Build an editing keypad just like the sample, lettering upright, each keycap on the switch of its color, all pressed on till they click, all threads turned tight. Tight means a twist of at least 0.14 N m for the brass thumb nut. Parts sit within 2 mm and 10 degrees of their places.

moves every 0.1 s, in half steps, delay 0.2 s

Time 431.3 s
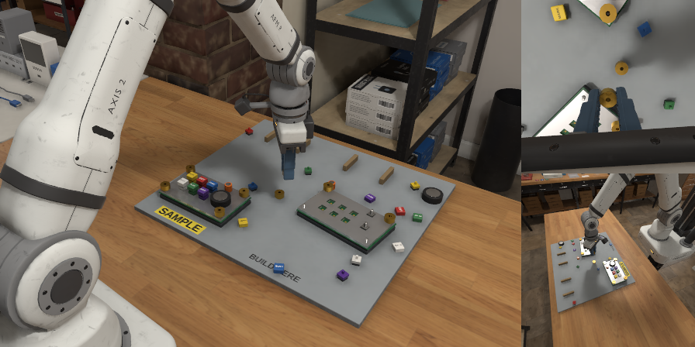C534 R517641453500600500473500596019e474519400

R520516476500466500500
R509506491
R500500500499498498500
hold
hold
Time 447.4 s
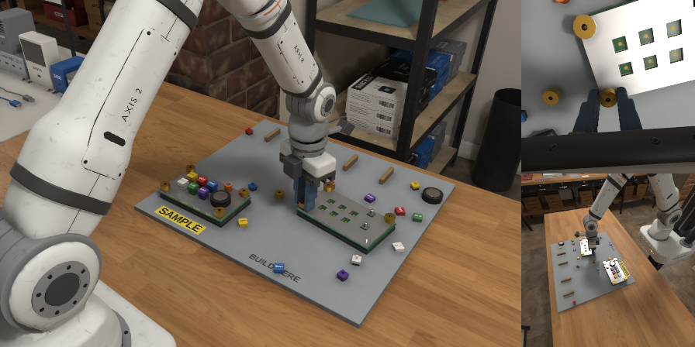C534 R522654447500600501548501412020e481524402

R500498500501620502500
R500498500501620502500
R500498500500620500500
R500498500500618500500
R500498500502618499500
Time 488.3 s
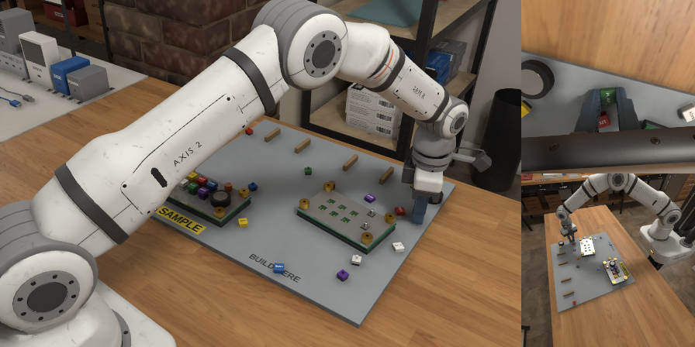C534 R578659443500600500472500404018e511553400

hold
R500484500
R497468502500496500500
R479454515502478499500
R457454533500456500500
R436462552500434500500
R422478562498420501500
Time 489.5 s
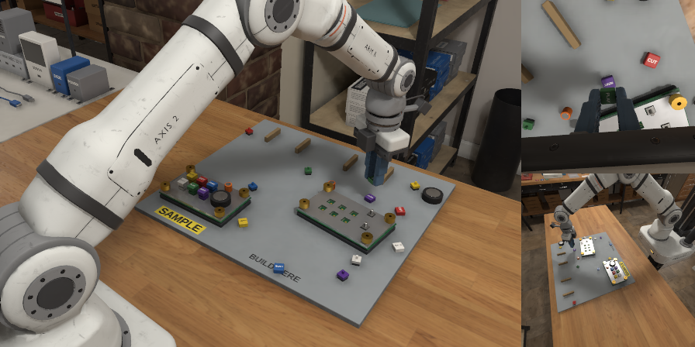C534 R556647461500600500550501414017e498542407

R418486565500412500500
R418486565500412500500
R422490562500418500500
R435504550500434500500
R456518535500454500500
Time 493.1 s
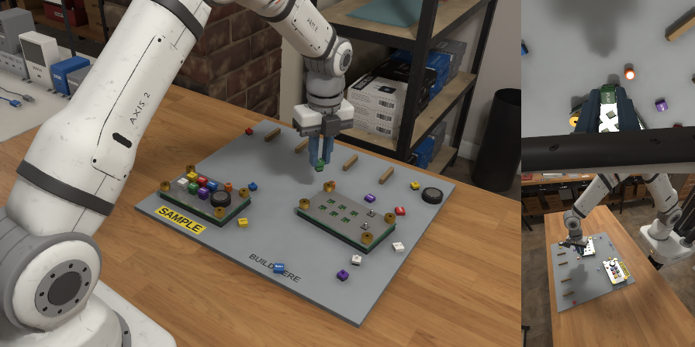C534 R532642464499600500593501537017e482530409

R517504410500452500500
R512518438498466501500
R507518468497482500500
hold
hold
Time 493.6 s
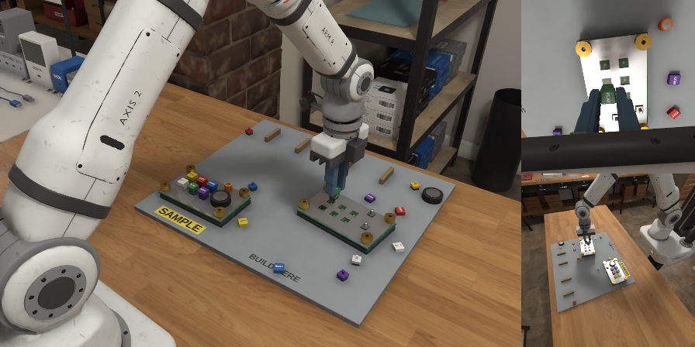C534 R536643442499600500570501571017e484522396

hold
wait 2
R500500500
R500502500
hold
hold
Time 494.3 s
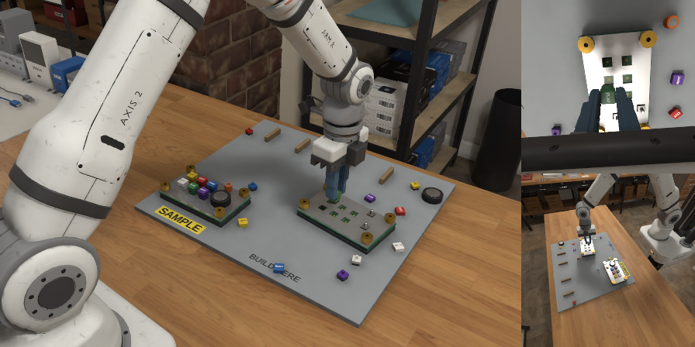C534 R536643442500600499569501572017e484522396

hold
R493500532500516500500
R487500565500534500500
R481500591500546500500
R480500597503550500500
R480500600503552500500
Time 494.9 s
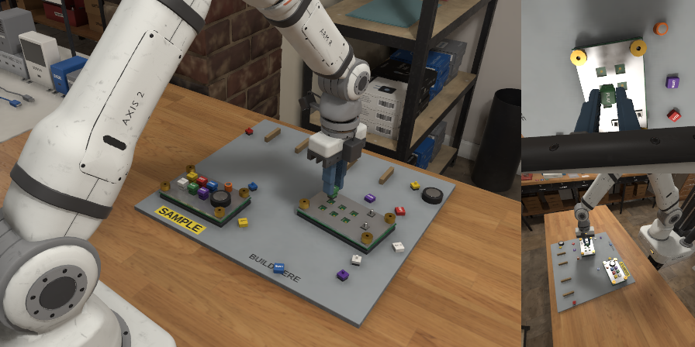C534 R535643448500600499577501564017e484524399

R480500600501554502500
R480500600500554500500
R481502594502550499500
R484514575502538499500
R488524550501526502500
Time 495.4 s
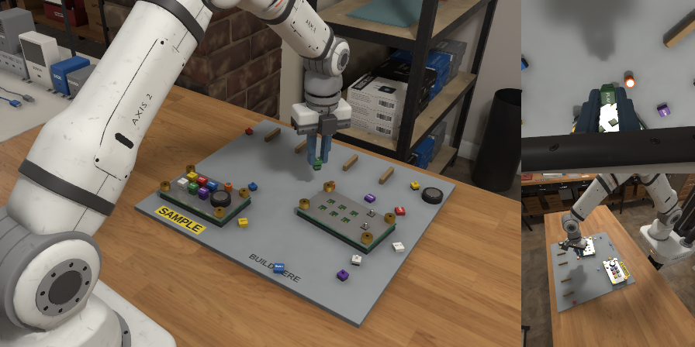C534 R530643473499600499597501522017e482533413

R496520522501514502500
hold
hold
R500498500
hold
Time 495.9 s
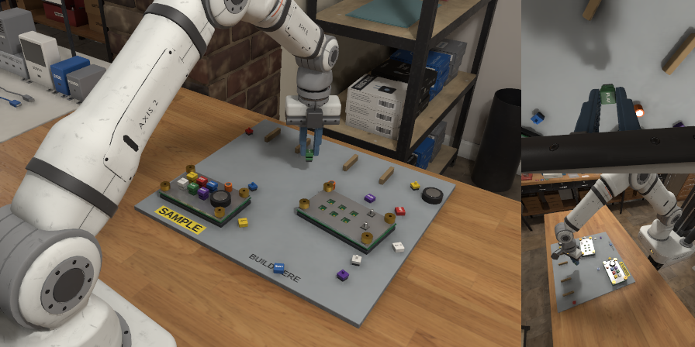C534 R528647484499600500600501502017e482540419

R500480500
R499444498
R499416498
R500414500
R500438500
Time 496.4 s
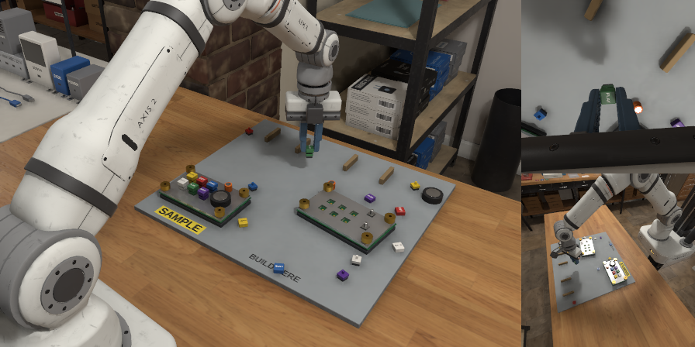C534 R528642484499600500600501502017e481538418

R500470500
hold
hold
hold
hold
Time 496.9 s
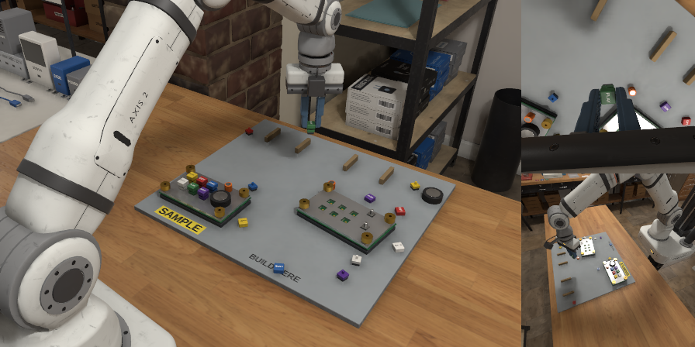C534 R528629484499600500600501502017e479533415

R500462500
R500426500
R500408500
R499424498
R500454500
hold
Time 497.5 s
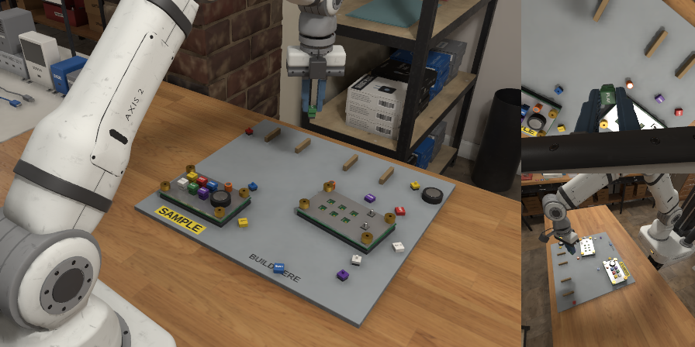C534 R528618484499600500600501502017e477530412

hold
hold
hold
R506522467500482500500
R513544432500464500500
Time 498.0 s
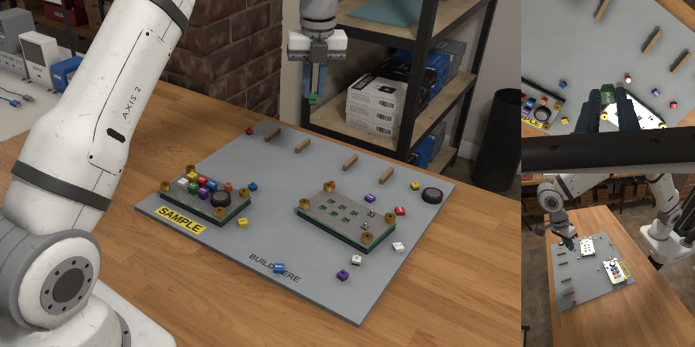C534 R528612484499600500600501502017e476528411

R521556407500454500500
R520558403500450500500
R519562401499448498500
R520564400499448498500
R520562400499448498500
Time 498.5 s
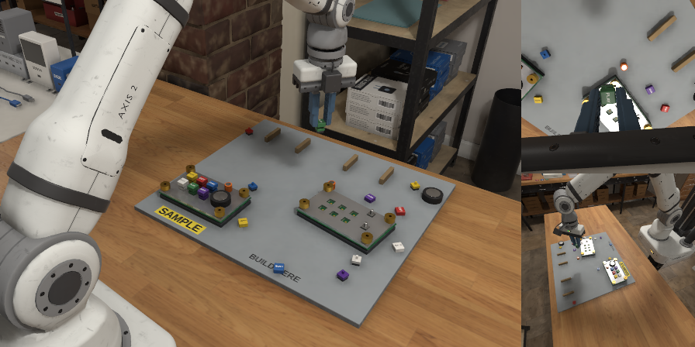C534 R531622468499600500595501531017e478523404

R519562406500452500500
R514560426500462500500
R509554450500474500500
R504534475499486498500
R501514492
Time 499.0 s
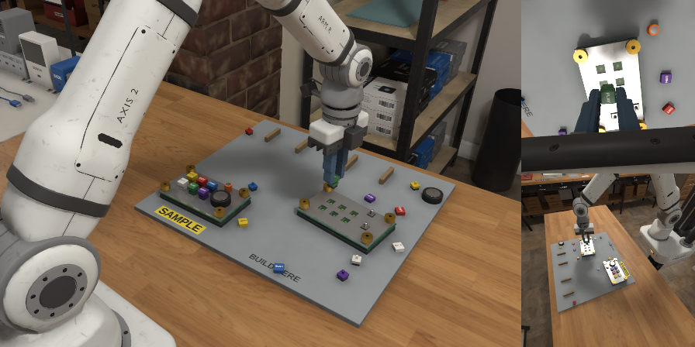C534 R535639445499600500574501567017e483521396

hold
hold
R501516502
R502530499
R502534499
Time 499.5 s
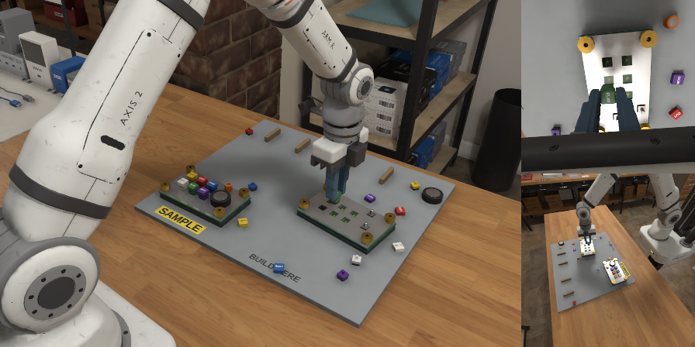C534 R536643441500600499570500572017e484522396

R500524500
R500516500
R500510500
R500508500
R499508498
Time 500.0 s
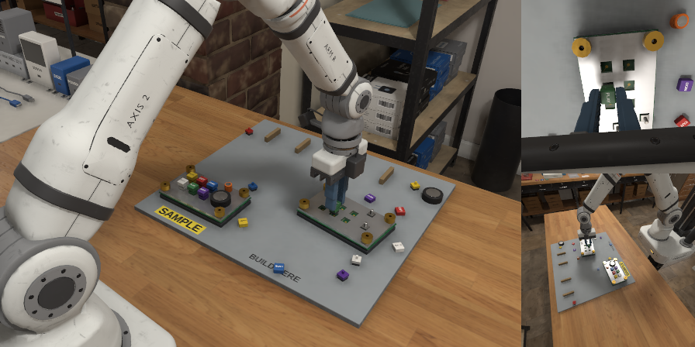C534 R536650441500600499570501572017e487525398

R499512498
R500514500
R500518500
R500522500
hold
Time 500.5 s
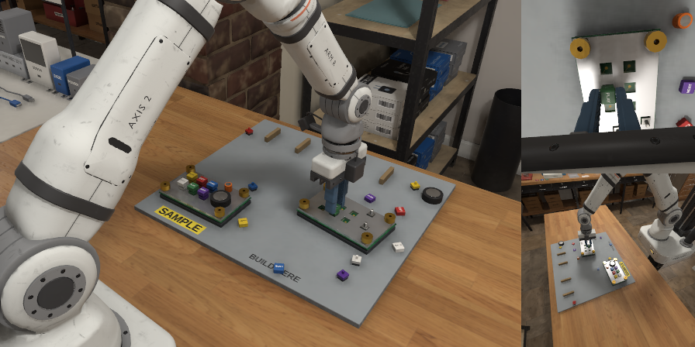C534 R536652441500600500570500572017e488526399

hold
R499508498
R499498498
R499496498
R499494498
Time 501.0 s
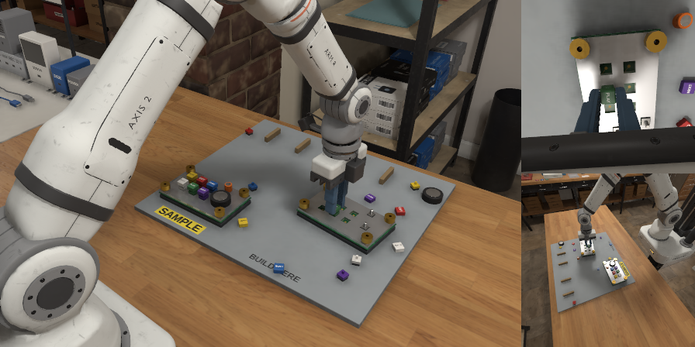C534 R536652441500600500570500572017e488526399

hold
hold
R500496500500500500510
R500496500500500500506
hold
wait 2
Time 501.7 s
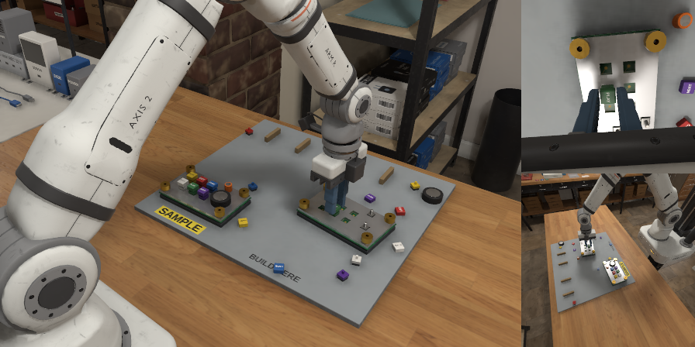C534 R536651441500600500570500572023e487526399

hold
R499490498
R505480504500500500506
R530474525500504500500
R560478551500508500500
R584490568500512500500
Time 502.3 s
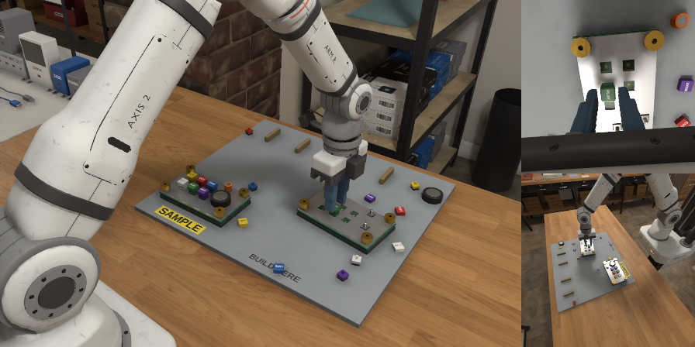C534 R536649442500600500570500572023e487525398

R589504572500512500500
R570524558500510500500
R546538538500508500500
R523530518
hold
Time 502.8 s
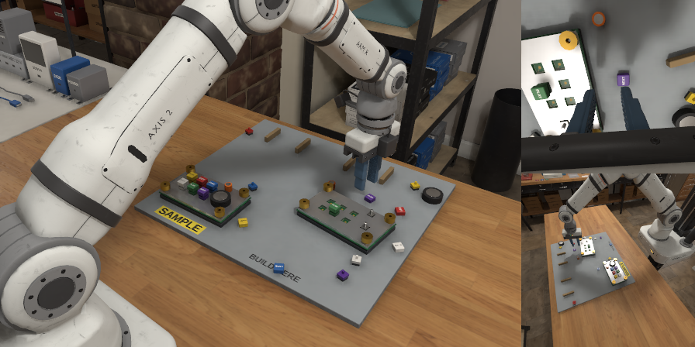C534 R555648456499600499576501565029e496539406

hold
hold
R498518501
R498534501
R500538500
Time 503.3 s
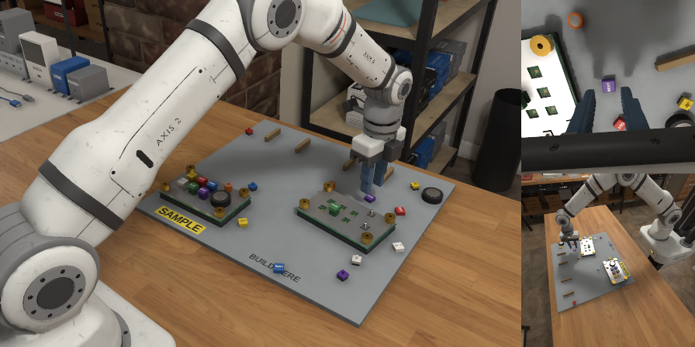C534 R558652459500600499577501564029e499544408

R500524500
R499514498
R500508500
hold
hold
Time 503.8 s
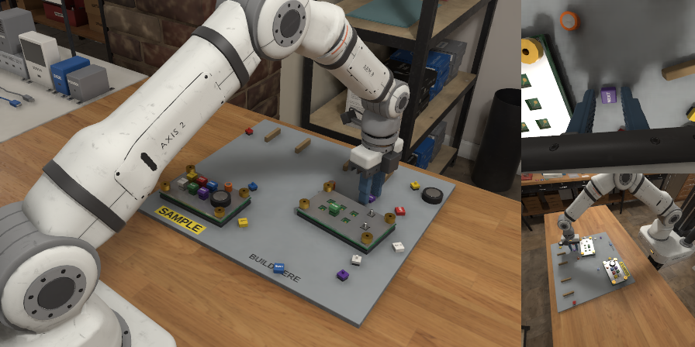C534 R558659459500600499577501564029e500547409

R500500500500500500478
hold
hold
hold
R499498498
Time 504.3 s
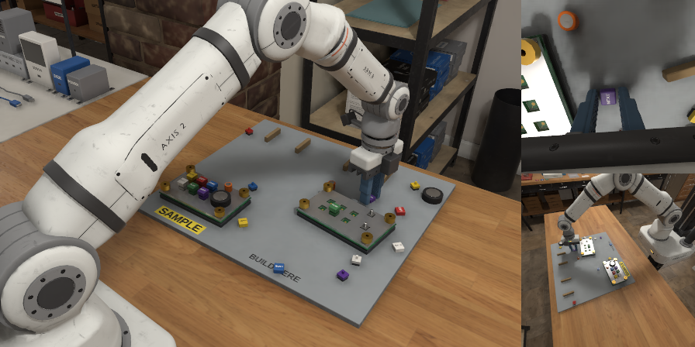C534 R558660459500600499577501564019e500548410

hold
hold
hold
R500494500
R499484498500502500500
R496458491500508500500
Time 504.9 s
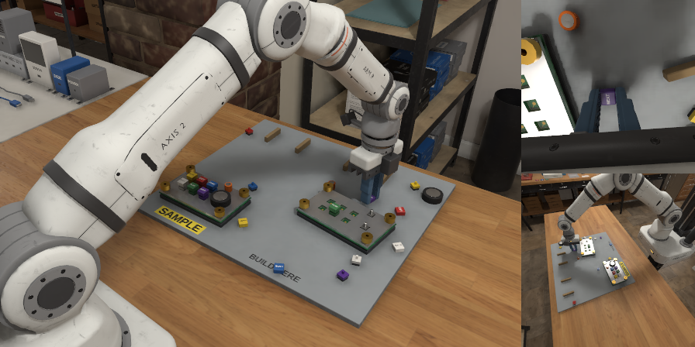C534 R558660459500600499577501564017e500547410

R491436477500520500500
R479438449500540500500
R469456424500560500500
R463476409501572502500
R464486403501578502500
